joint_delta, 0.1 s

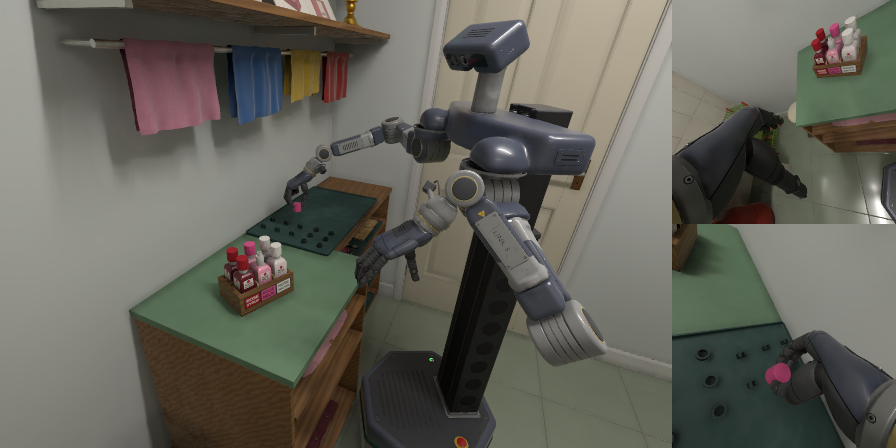R joints 74 88 -107 79 99 -36 -12, 534 -418 119, 0 0 -100, 97 22 0, 24, tips 17 27 124, 24 65 125, 7 66 125, -10 43 56, -22 42 51. L joints 101 61 -55 144 77 -102 27, 293 292 265, 0 0 -100, -100 0 0, 96, tips 15 12 123, 21 -106 124, 4 -106 125, -13 -107 122, -28 -104 102. Torso joints 583. Base. Camera 440 871 678, -5 -89 -45, -100 4 4

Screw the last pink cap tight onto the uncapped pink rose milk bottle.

R500500500500500500500485t503525492i498486495m499489496r500500500l501499501 L501500500500501500500500 B524555501
